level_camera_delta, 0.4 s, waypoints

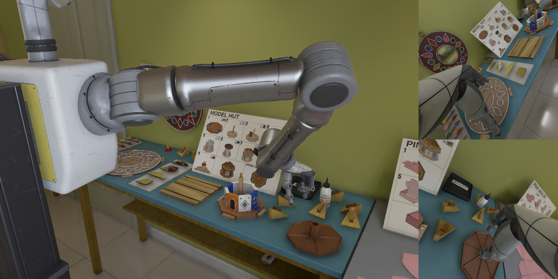R 274 525 897, 6 99 -9, 86 -1 50, 28, tips 13 20 134, 16 82 136, 7 47 80, -11 43 71. L -510 428 1328, 0 100 0, -91 0 -42, 104, tips 9 10 133, 25 -112 135, 6 -113 135, -11 -113 131. Base. Camera 650, -1 33 94, 100 3 0

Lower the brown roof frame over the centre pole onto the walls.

R545540449511534505501t500500500i500500500m500500499r500501499 L500500500t500500500m500500500 B500500500
